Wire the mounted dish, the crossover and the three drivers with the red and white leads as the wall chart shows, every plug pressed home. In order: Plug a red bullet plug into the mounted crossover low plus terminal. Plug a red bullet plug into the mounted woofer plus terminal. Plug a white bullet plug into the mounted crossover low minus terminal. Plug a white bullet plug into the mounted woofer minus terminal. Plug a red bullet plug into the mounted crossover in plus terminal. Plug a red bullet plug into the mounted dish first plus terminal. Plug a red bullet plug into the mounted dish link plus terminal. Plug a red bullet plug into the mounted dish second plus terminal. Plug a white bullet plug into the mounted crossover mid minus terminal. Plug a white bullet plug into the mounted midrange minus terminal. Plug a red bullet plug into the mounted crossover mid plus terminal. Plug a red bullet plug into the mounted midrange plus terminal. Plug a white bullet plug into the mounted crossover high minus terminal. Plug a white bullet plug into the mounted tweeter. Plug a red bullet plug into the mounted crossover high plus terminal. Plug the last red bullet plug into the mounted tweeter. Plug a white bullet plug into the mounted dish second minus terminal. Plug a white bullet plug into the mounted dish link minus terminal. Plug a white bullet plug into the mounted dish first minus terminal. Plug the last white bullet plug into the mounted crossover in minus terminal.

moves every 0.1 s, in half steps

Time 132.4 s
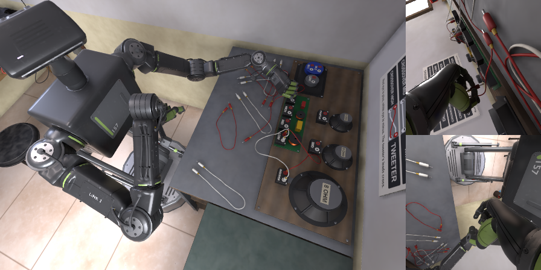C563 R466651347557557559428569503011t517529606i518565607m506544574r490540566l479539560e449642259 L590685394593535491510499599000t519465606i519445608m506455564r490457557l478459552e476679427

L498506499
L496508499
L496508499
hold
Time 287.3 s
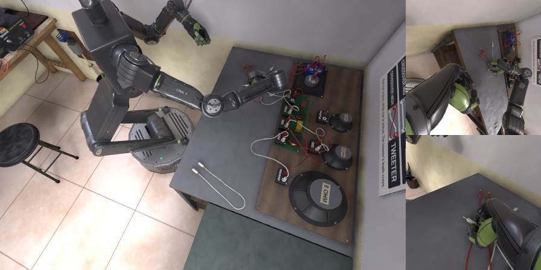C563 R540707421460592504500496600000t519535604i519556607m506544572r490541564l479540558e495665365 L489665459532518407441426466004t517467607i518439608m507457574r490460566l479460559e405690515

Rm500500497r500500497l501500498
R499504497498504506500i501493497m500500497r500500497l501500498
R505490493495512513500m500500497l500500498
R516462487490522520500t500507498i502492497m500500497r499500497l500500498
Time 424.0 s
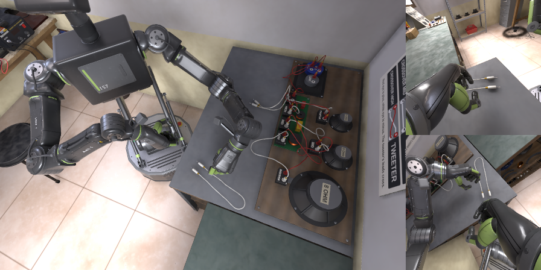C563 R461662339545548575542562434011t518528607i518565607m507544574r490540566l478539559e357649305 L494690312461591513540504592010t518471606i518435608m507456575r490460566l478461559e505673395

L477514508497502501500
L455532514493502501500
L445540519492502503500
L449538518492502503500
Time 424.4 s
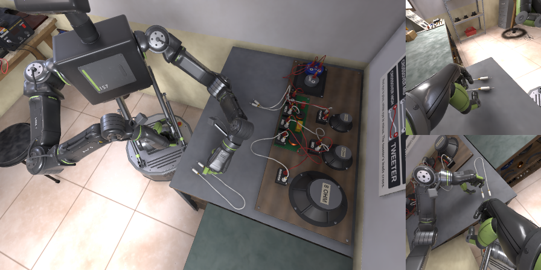C563 R461662339545548575542562434011t518528607i518565607m507544574r490540566l478539559e357649305 L487696314460591510541508591010t518471606i518435608m507456575r490460566l478461559e502679400

L464538514
L483534506
L492532503
L497526503t500495500i500505500
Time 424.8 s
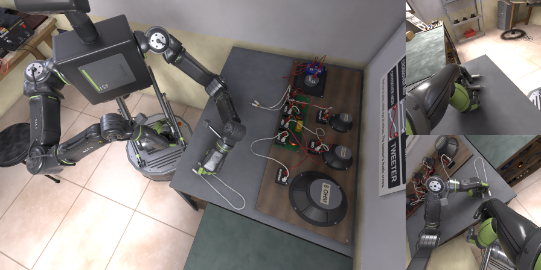C563 R461662339545548575542563434011t518528607i518565607m507544574r490540566l478539559e357649305 L482704316459591508541510591010t518471606i518435608m507456575r490460566l478461559e500683404

L497516501
L496518500i500505500
Li500505500
Li501505500
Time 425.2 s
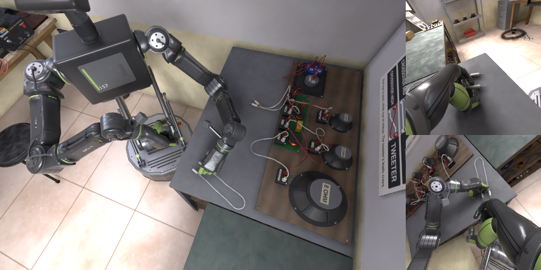C563 R461662339545548575542562434011t518528607i518565607m507544574r490540566l478539559e357649305 L483704316460591508541510591003t520467604i518441608m507456575r490460566l478461559e500683404

Lt498499502i501505500
Lt498501501i500501499
Lt498498500i500503498m500500497r500500498l501499498
Lt498495499i501506496r500500497
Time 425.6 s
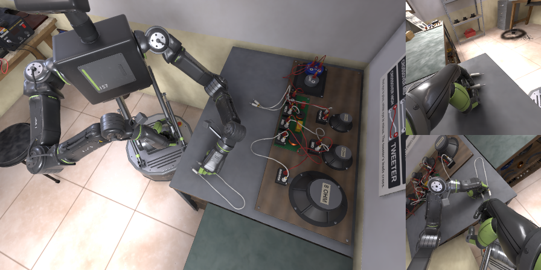C563 R461662339545548575542562434011t518528607i518565607m507544574r490540566l478539559e357649305 L483705316460591508541510591001t520466604i519443607m507456574r490460566l478461559e500683404

L496514500t498495499i501507496m500500497r500500497l501499497
Lt498494499i501508496m500500497r500500497
Lm500500497r500500497l500500498
L500506506504496501500m500500497r500500497l500500498
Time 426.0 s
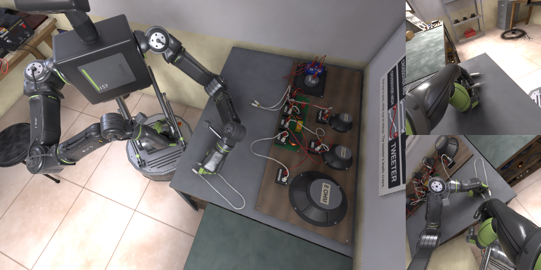C563 R461662339545548575542562434011t518528607i518565607m507544574r490540566l478539559e357649305 L483705316460591508541510591000t521464604i519444606m507456570r490460562l479460556e500683404

L507490520509488504500m500500497r500500497l500500498
L523466544511478504500
R499498504 L546436573509472504500t499496498i501506498m500500497r500499497l500499498
L560420591507470499500i501505498m500500497l500499498
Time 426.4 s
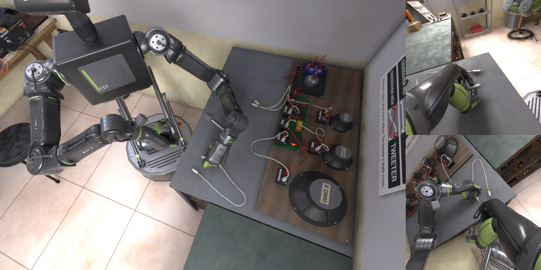C563 R461662338545548575542563434011t518528607i518565607m507544574r490540566l478539559e357649305 L488698325456589508527505596000t519465605i519445607m507456566r490459559l479460553e504681413

L564420597502474494500t500495497i501506497m500500497l500499498
L565426595497478492500t500494497i501507497m500499498r500499499
L564434593494480489500l500499499
L559440589493482486500t500492496i501508496r500499499e499474588
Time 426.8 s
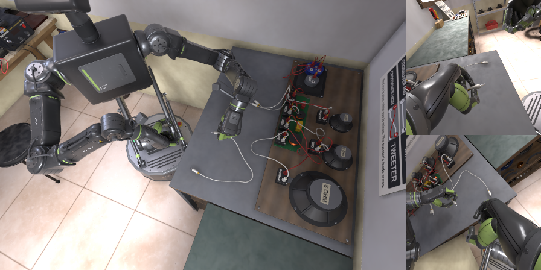C563 R461662339545548575542562434011t518528607i518565607m507544574r490540566l478539559e357649305 L503683345461592499509506599000t519465606i519445607m507455563r490458557l478458551e509672436

L556444585493484486500t500491496r499499499e485492569
L554448584491484485500
L552452586490484483500
L553452593489482478500
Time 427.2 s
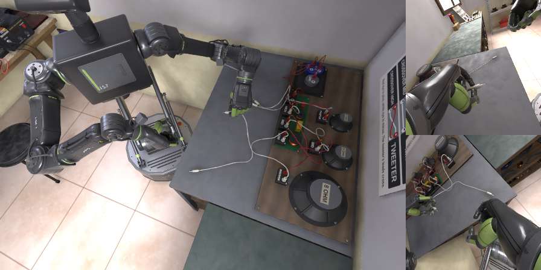C563 R461662339545548575542563434011t518528607i518565607m507544574r490540566l478539559e357649305 L515673363472595487497513599000t518465606i519445608m507455563r490458556l478458551e504672449

L558452603489480474500
L559454610493476469500
L557458616499472461500
L551466609507470455500
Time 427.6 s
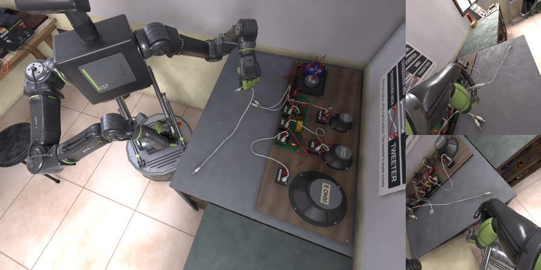C563 R461662339545548575542562434011t518528607i518565607m507544574r490540566l478539559e357649305 L528664385498598478484521596000t518465606i519445608m507455563r489458556l478458551e496677457

L542476593521470453500
L536482571535472456500e496470542
L533484552546476460500e513440548
L544488541539478468500e514448536
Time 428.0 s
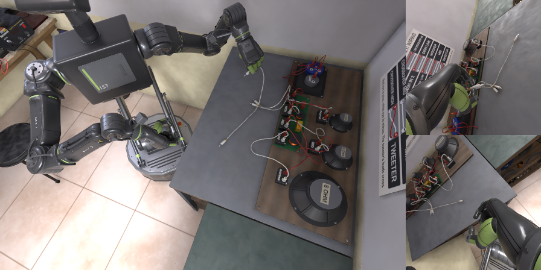C563 R461662339545548575542562434011t518528607i518565607m507544574r490540566l478539559e357649305 L538660403531595503469507595000t518465606i519445608m507455563r489458556l478458551e495672465

L570494541513476479500t501491495i501508497
L597504543494468483500t501493496i501505498m500500499
L614514538494460478500t501494497i501505499
L624516531505456472500t501493496i501505498e506504490
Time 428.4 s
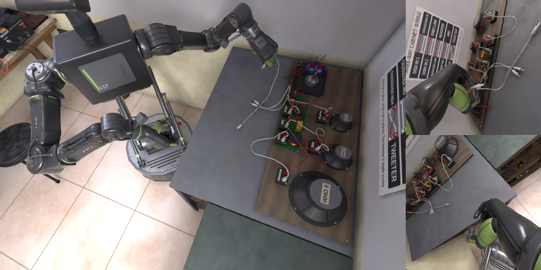C563 R461662339545548575542562434011t518528607i518565607m507544574r490540566l478539559e357649305 L558661412542589516448509585000t519465606i519445608m507455562r489458556l478458551e494671467

L627510523515458469500i501507497
L629504522521464470500t500492495i501508496
L631498523524470473500t501491495
L631498523528476474500
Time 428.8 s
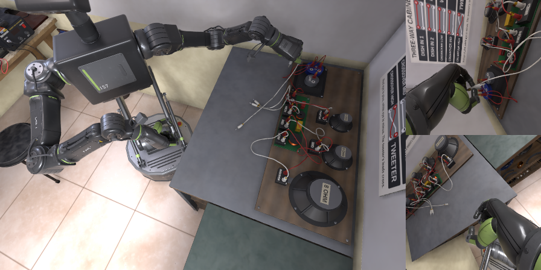C563 R461662339545548575542562434011t518528607i518565607m507544574r490540566l478539559e357649305 L586662418551576540429510570000t519465606i519445609m507455562r489458556l478458551e502665463

L631500523529482475500e546440478
L628510524533490477500e542436476
L622524523537498478500e537438472
L601532522536504480500e531448472
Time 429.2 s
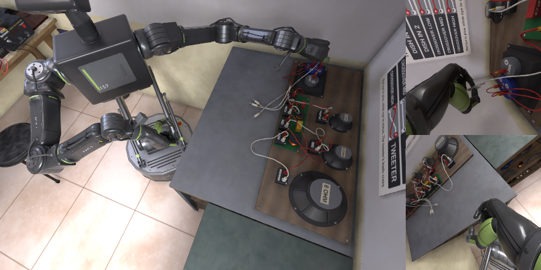C563 R461662339545548575542562434011t518528607i518565607m507544574r490540566l478539559e357649305 L614664424556555561424505565000t520465606i519445609m507455562r489457556l478458551e511651457

L562534517529508486500e516472483
L527528509518510492500e504490495
L509518504
L503506503503504497500t500493496i501505498
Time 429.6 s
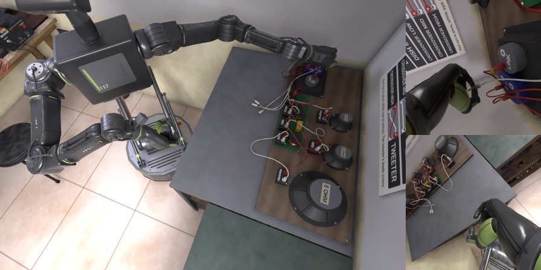C563 R461662339545548575542562434011t518528607i518565607m507544574r490540566l478539559e357649305 L623669426563541566427500569000t520465606i519445609m507455562r489457556l478458551e514646455

Lt499496498i501503499
Li501504498m500500501
Lm500500502r500500501l501501501
hold
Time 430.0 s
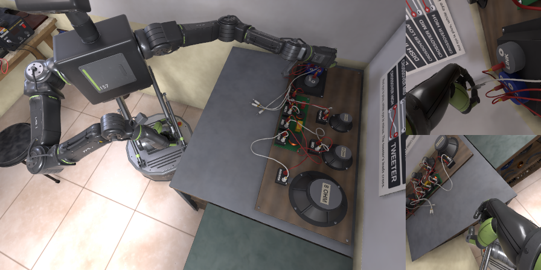C563 R461662339545548575542562434011t518528607i518565607m507544574r490540566l478539559e357649305 L623670426564540566428500570000t519465606i519444609m507455563r490458556l478458551e514647455

hold
hold
hold
hold
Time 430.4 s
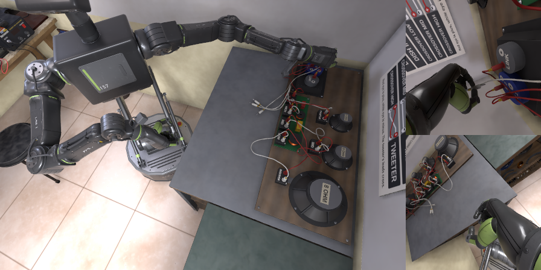C563 R461662339545548575542562434011t518528607i518565607m507544574r490540566l478539559e357649305 L623670426564540566428500570000t519465606i519445609m507455564r490458557l478459552e514647455

hold
hold
hold
hold
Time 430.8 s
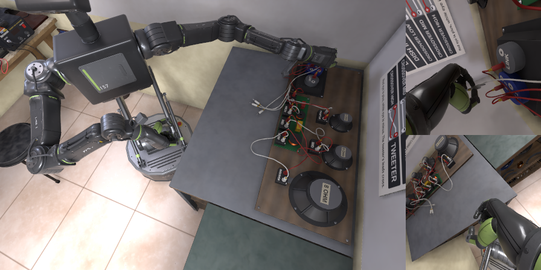C563 R461662339545548575542562434011t518528607i518565607m507544574r490540566l478539559e357649305 L623670426564540566428500570000t519465606i519445609m507455564r490458557l478459552e514647455

hold
L495510502497500497500
L492526503495500491500
L492536503495500491500
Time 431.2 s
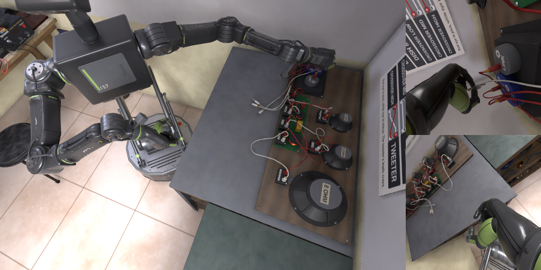C563 R461662339545548575542562434011t518528607i518565607m507544574r490540566l478539559e357649305 L623672427565540565428503569000t519465606i519445609m507455564r490458557l478459552e513649455

L495538502497500497500
L497530501
L497520501
L497512501
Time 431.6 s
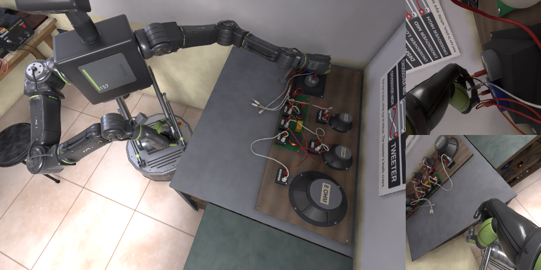C563 R461662339545548575542562434011t518528607i518565607m507544574r490540566l478539559e357649305 L623679427565540565428505569000t519465606i519445609m507455564r490458557l478459552e512652455

L497508501
L497506501
L497508501
hold
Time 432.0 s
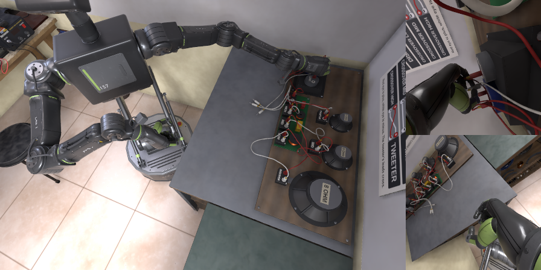C563 R461662339545548575542562434011t518528607i518565607m507544574r490540566l478539559e357649305 L623682427565540565428505569000t519465606i519445609m507455564r490458557l478459552e512653455

hold
Lt501495497i501505497
Lt502494497i501506497m500500499r500499499l500500499
Lt502493496
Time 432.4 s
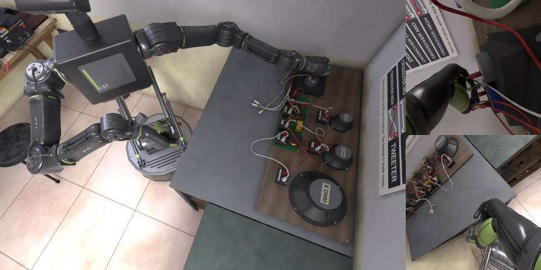C563 R461662339545548575542562434011t518528607i518565607m507544574r490540566l478539559e357649305 L623682426565540565428505569000t519465606i519445609m507455564r490457557l478459552e512653455

Lt501492496i501507497
L497500501t501489494i501509495
L497504501t502484491i503514491
L499508502t502482489i503516489
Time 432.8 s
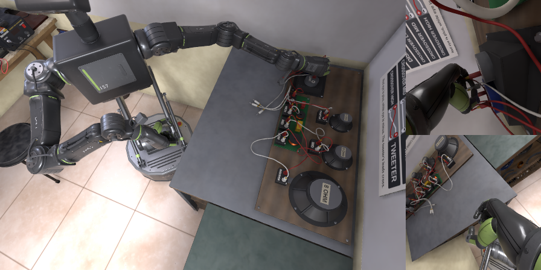C563 R461662339545548575542562434011t518528607i518565607m507544574r490540566l478539559e357649305 L623682427565540565428505569000t519465606i519445608m507455563r490457556l478459551e512653455

L496512500t501482490i504517488
L494514500
L496514500i504518488
L497520503e501500498
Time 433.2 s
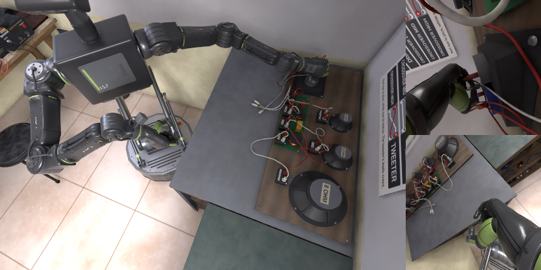C563 R461662339545548575542562434011t518528607i518565607m507544574r490540566l478539559e357649305 L623683426565539565428506569000t517464606i519445609m507455563r490457556l478459551e512654454

L499522504e501500496
L501524503
L499526502
L496524500
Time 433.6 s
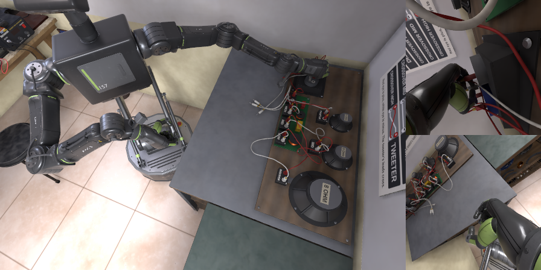C563 R460662339545548575542562434011t518528607i518565607m507544574r490540566l478539559e357649305 L623685426566539565428506569000t513464605i519445609m507455563r490457556l478459551e512654453

L494524504
L495526507
L496528505
L499526504
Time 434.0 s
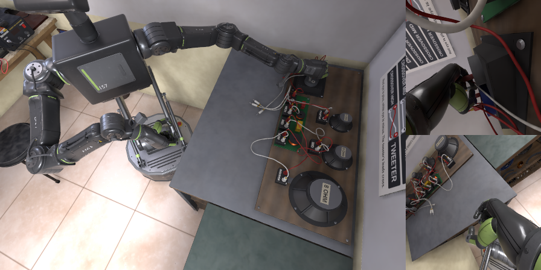C563 R460662339545548575542562434011t518528607i518565607m507544574r490540566l478539559e357649305 L623686426566539564428506569000t513464605i518445609m507455563r490457556l478459551e512654453

hold
hold
hold
L499508504
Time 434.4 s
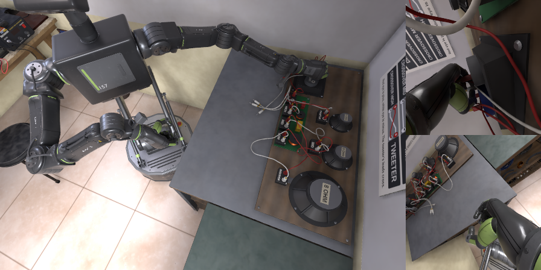C563 R460662339545548575542562434011t518528607i518565607m507544574r490540566l478539559e357649305 L623686426566539564428506569000t513464605i518445609m507455563r490457556l478459551e512655453

L499498504t506487494i503513491m500501502r500501501l500500501
L497496503t505496498i501503496m500500506r500502506l501501503
L497492503t504503501i500495499m500502508r500501506l501502507
L497466501t503503501i499494499m500503506r500501504l500501504
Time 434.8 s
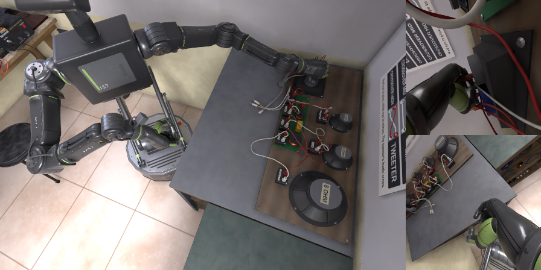C563 R461662339545548575542562434011t518528607i518565607m507544574r490540566l478539559e357649305 L623686427565540565428505569001t517465606i519442608m507457570r490459562l479461556e512654454

L498438499t502500501i500501500m499500506r500501505l500501505
L498448499t501495498i501507498m499499502r500501502l500500502
Lt501492497i502510497m500499498r500500499l501500499
L497500503t501491496i502509496r500500497
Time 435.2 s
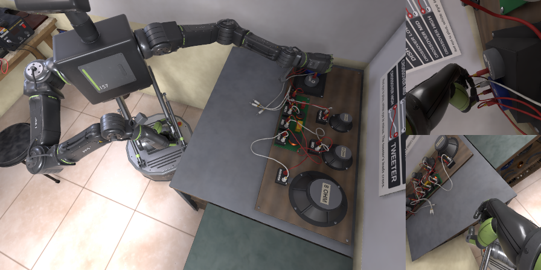C563 R461662339545548575542562434011t518528607i518565607m507544574r490540566l478539559e357649305 L623678427565540565428505569000t518461605i520448606m506457571r490459563l479461557e512651455

Lt499499502i500502502m500500502r500500502l501500502
L497504501t499503501i499499501l500500503
L497508501t500498499i500503499m500500501r500500501l500500501
L497514501t501493496i501508496m500500497r500500497l500500497
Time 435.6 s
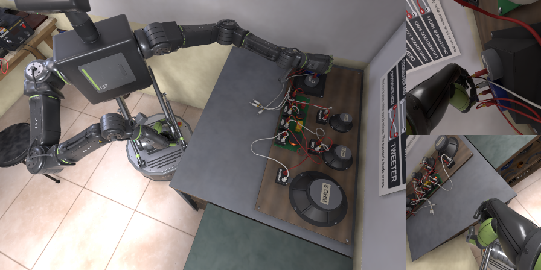C563 R461662339545548575542562434011t518528607i518565607m507544574r490540566l478539559e357649305 L623679427565539565428506569000t517461606i520449606m506457573r490460565l479461559e512651455

L497520503t501492496
L497530503t501492496i501508496m500500497r500500497
L498536506t500491495m500500497r500500497l501499498
L500530504t505492497i500506497m500500497l501499498
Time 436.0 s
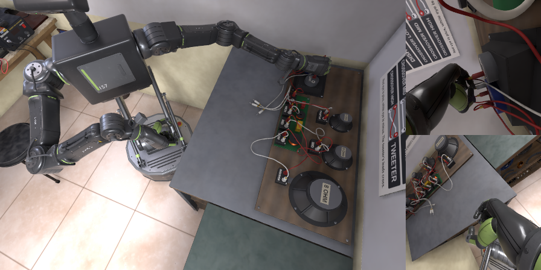C563 R460662339545548575542562434011t518528607i518565607m507544574r490540566l478539559e357649305 L623681426566539564428506569000t511459603i520453605m506457568r490460561l479460555e512652454

L502526505i501506497m500500497r500500497l501499498
L503524508t508492498i501505498m500500497l500500498
L503522510i501505498m500500497r500499497l500500498
L498522510l500500498
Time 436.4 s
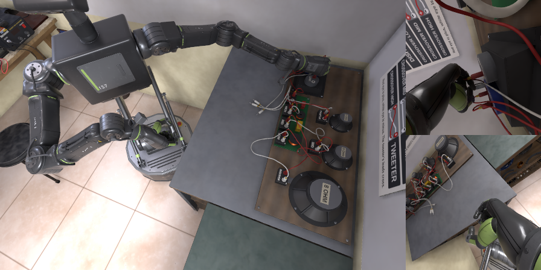C563 R460662339545548575542562434011t518528607i518565607m507544574r490540566l478539559e357649305 L623681426566539564428506570000t510457603i521456604m506457565r490459558l479460553e512652454

L496522511m500499498l500499498
L496522509t509493498r500499499
L498522506t509493498m500499499l500499499
Lm500499499r500499499
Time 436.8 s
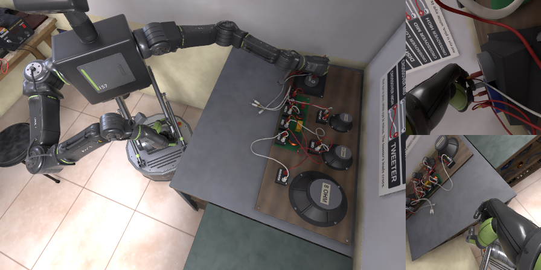C563 R460662339545548575542562434011t518528607i518565607m507544574r490540566l478539559e357649305 L622681426566539564428506569000t509455602i521457603m507456563r490458556l478459551e512653454

L502522505t509494499r499499499
hold
hold
Lr500499500
hold
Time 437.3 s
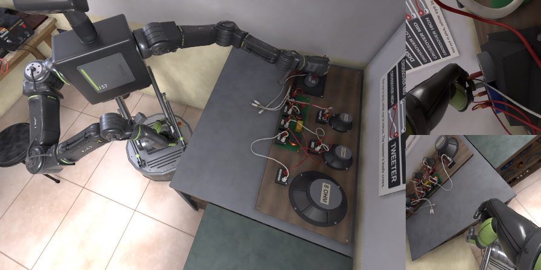C563 R460662339545548575542562434011t518528607i518565607m507544574r490540566l478539559e357649305 L623681426566539564428507569000t509455602i521457603m507455562r490457556l478458551e512653454

L500518504t507495499
L499508504t506498501i499497501m500500502r500501502l500501501
L499498502t504506502i498488503m500501507r500501504l501502506
L499496502t507512505i497483504m500500507r500503507l501502505
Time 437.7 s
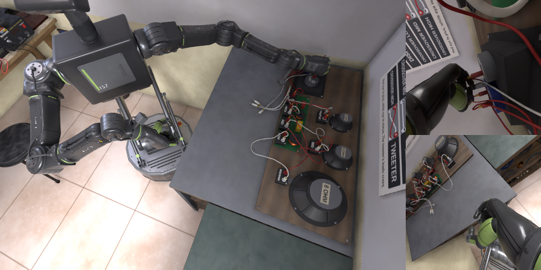C563 R461662339545548575542562434011t518528607i518565607m507544574r490540566l478539559e357649305 L623681426565540564428506569000t510457603i520452604m507456567r490458559l478460554e512652455

L496496499t507513504i497484504m500501508r500502507
L486488492t509511504r500501505l500500502
L478480485t507508503m500501504r500500502
L476464479t504503501r500500502l500500502e499490508
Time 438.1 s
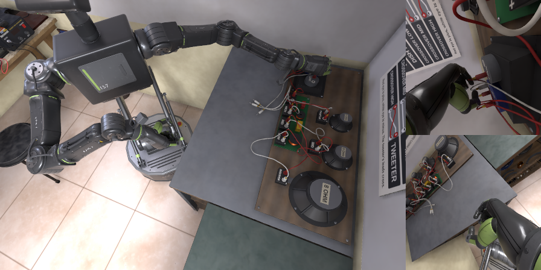C563 R461662339545548575542562434011t518528607i518565607m507544574r490540566l478539559e357649305 L620678424565540565428505569007t518470607i518439608m507457574r490460565l478461557e512652456

L475450477502500501500t500498499
L463432463510498506500l500500502
L449422449518498514500t499502499i500497500
L434430434522502520500t499503500l501500501
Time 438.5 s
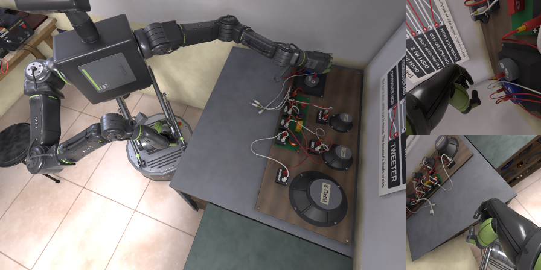C563 R461662339545548575542562434011t518528607i518565607m507544574r490540566l478539559e357649305 L612664415562539568428494569008t518470606i518437608m507457574r490460566l478461559e513647455

L423444428521508523500
L416464425519512527500
L412482424520516532500
L410504425520520532500
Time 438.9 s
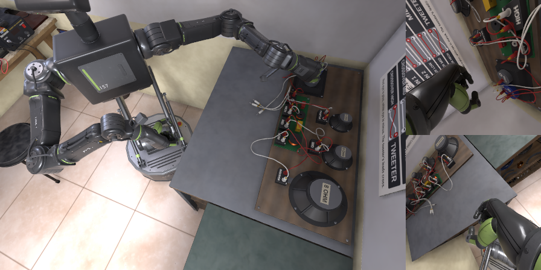C563 R461662339545548575542562434011t518528607i518565607m507544574r490540566l478539559e357649305 L594658399562541567440470574010t517471606i518435608m507457574r490460566l479461559e517638451

L408520428520524532500
L407534432520526530500
L411538438519524527500
L431528453516518519500
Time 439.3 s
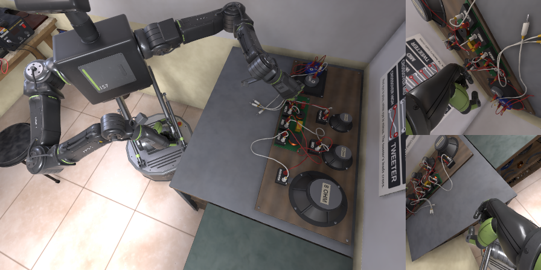C563 R461662339545548575542563434011t518528607i518565607m507544574r490540566l478539559e357649305 L576665384565544562462449577010t517471606i518435608m507457574r490460566l479461559e519629446

L454514469509512510500
L476504484503506503500e503488488
L488500493501502503500e502500494
Le501502498
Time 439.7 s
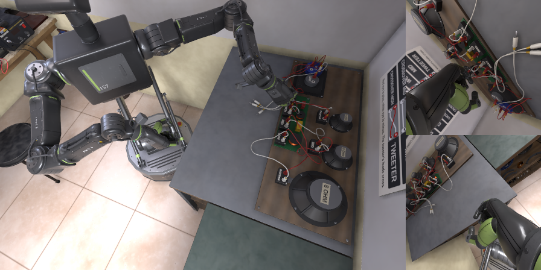C563 R461662339545548575542562434011t518528607i518565607m507544574r490540566l478539559e357649305 L572667381567544560466445577010t517471606i518435608m507457574r490460566l479461559e520625443

hold
hold
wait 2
L496500505491494505500
L493506508480486511500
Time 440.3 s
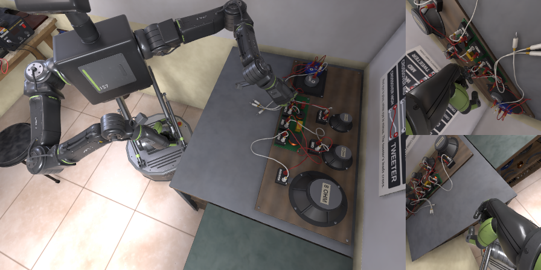C563 R461662339545548575542562434011t518528607i518565607m507544574r490540566l478539559e357649305 L571667381565546560466447577010t517471606i518435608m507457574r490460566l479461559e520625443

L488510513469478518500
L485514516460474525500
L484518517456472528500
L484518519456470528500
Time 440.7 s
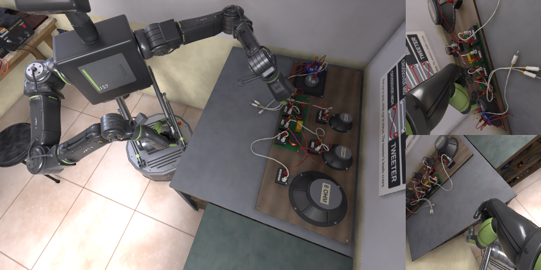C563 R461662339545548575542562434011t518528607i518565607m507544574r490540566l478539559e357649305 L568672384544571554459462583010t517471606i518435608m507457574r490460566l479461559e518634449

L484518519459470527500
L484518519459470527500
L485520522456470528500e472568527
L485520522456470528500e468568526
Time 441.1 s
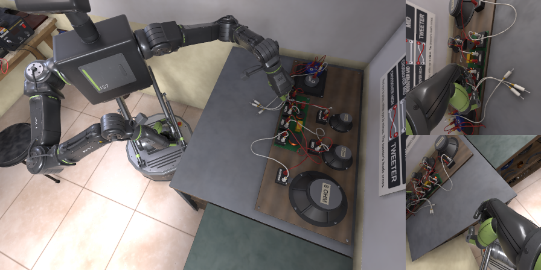C563 R461662339545548575542563434011t518528607i518565607m507544574r490540566l478539559e357649305 L564677387517592534447480582010t517471606i518435608m507457574r490460566l479461559e513649455

L485522522459470527500
L485522520459470527500
L488524519456470528500
L488526519456470528500
